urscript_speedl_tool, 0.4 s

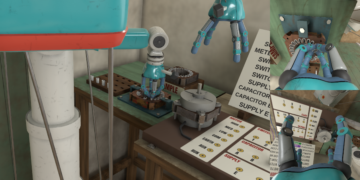R 230 212 779, 0 100 0, -28 0 96, 126, tips 0 -73 123, 72 0 123, 0 72 123, -72 0 123. L 90 474 1065, 0 100 8, 8 8 -99, 7, tips 0 10 122, 6 0 122, 0 -11 123, -8 0 122. Base. Camera 534, 2 40 92, 100 -6 0

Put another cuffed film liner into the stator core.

speedl(in_tool([0.000, 0.000, 0.000, 0.00, 0.00, 0.00]), a=5) # right
rq_move(0) # right
set_thumb([0.000, 0.000, 0.000]) # right
set_index([0.000, 0.000, 0.000]) # right
set_middle([0.000, 0.000, 0.000]) # right
set_ring([0.000, 0.000, 0.000]) # right
speedl(in_tool([0.000, 0.000, 0.013, 0.00, 0.00, 0.00]), a=5) # left
rq_move(255) # left
set_thumb([0.000, 0.003, 0.003]) # left
set_index([-0.001, -0.003, -0.004]) # left
set_middle([0.000, 0.003, -0.005]) # left
set_ring([0.000, 0.000, 0.000]) # left
set_base([0.000, 0.000, 0.000])
